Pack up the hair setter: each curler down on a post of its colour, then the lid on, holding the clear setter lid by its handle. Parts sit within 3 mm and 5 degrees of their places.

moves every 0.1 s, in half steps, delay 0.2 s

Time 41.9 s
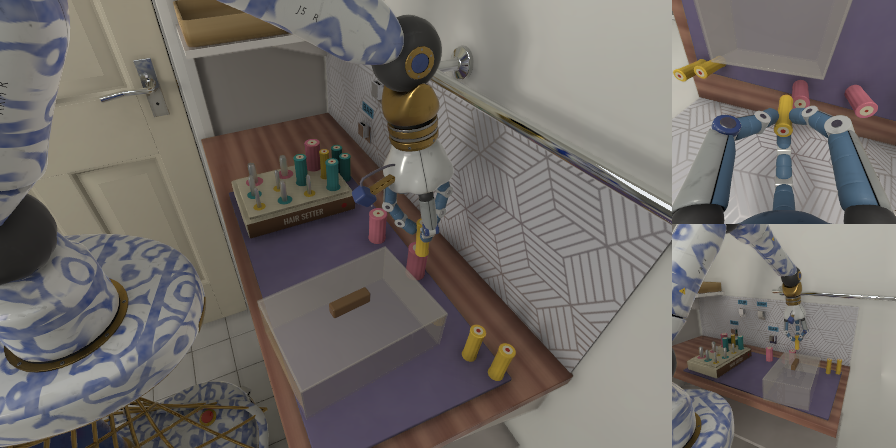C541 R529591355519598500488503599015t500485646i513507646m486508645e445497336

R432484575501484504500
R430486576501484504500
R430490576498482506500
R430494575498482506500
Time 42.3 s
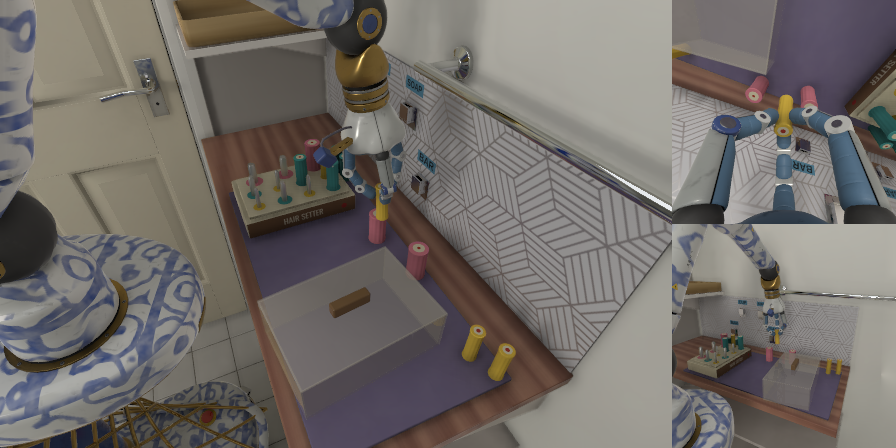C541 R515586371517599501476503597015t500485646i513507646m486508645e436493339

R432498577501484504500
R432498577501484504500
R430502576499482504500
R433504573499484504500
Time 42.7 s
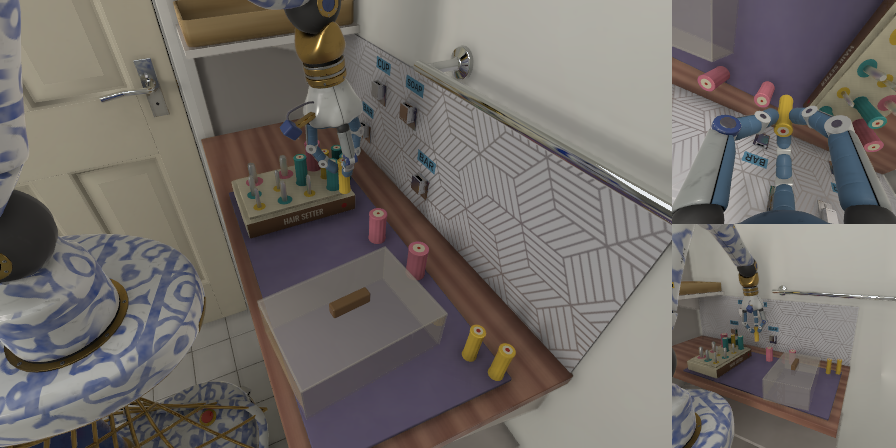C541 R500585388514599503464503593015t500485646i513507646m486508645e430491342

R447506558501486504500t500511495i485493492m513491493
R464506540501488502500
R483504518
hold
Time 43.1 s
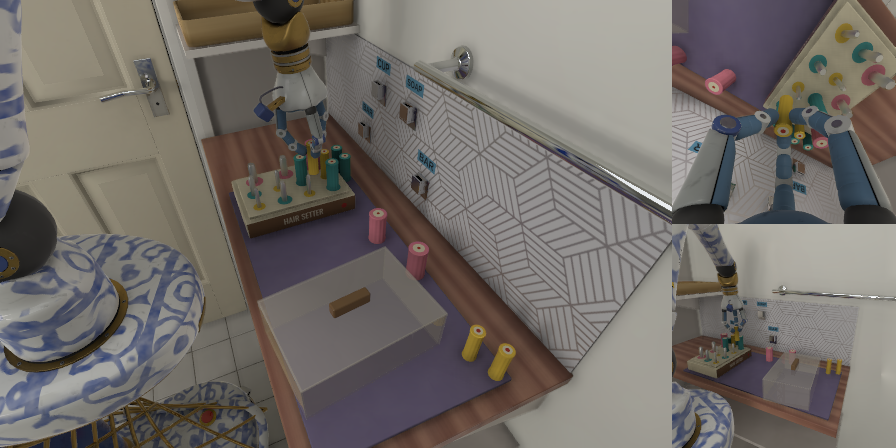C541 R485586405511599504452502588015t500485646i513508646m486508645e428491347

R500500500501498502500
hold
R502500501500500500500
R500498500
